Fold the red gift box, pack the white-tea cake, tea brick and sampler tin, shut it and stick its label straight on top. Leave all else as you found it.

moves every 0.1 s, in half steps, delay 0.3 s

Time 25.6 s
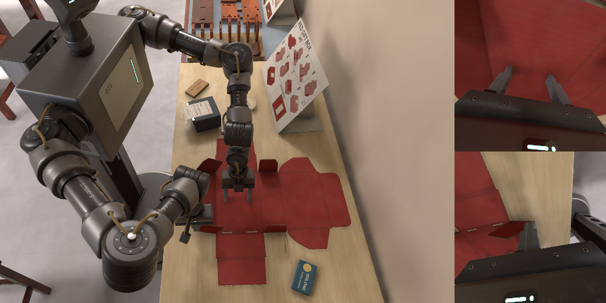C554 R479739344499600500400499496000e459643295 L510756377501596474600500504070e509662450

R573512500
R555514501
R532512500
R520510497
R516506498
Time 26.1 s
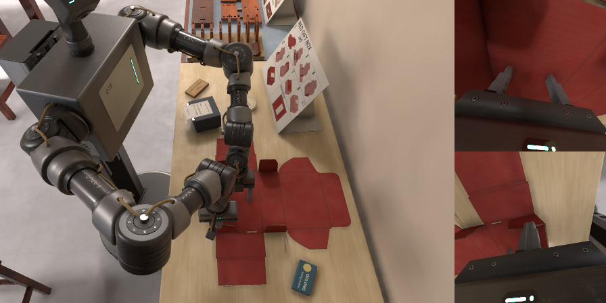C554 R497738345499600500400499496000e465643301 L510756377501596474600500504070e509662450

R528486496
R546464496
R576462498501500494500
R607474502500500488500e525482539
R626490503500500482500e535494552
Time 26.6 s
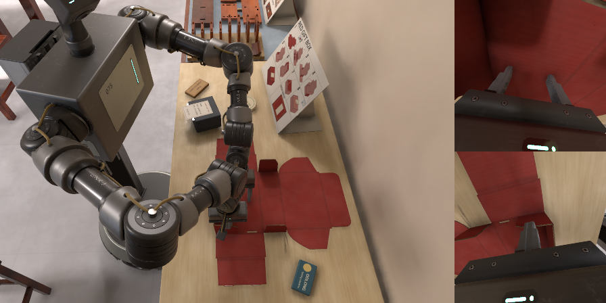C554 R503736345500600500400500496000e467641304 L510756377501596474600500504070e509662450

R634498504499500480500e538504557
R633502502501500480500
R630504503502500482500
R615518503500500484500
R596534505500500488500
